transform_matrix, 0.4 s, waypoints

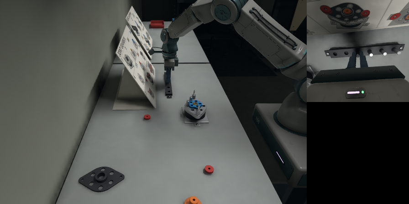R 524 -366 40, 1 1 -100, 1 -100 -1, 11. Camera 572 650 563, 2 -84 -55, -100 -2 -1
matrix: 1.000 0.011 0.006 0.524 0.011 -1.000 0.008 -0.366 0.006 -0.008 -1.000 0.040; gripper: 0.011

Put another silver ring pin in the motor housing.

matrix: 1.000 0.011 0.006 0.524 0.011 -1.000 0.008 -0.366 0.006 -0.008 -1.000 0.067; gripper: 0.000
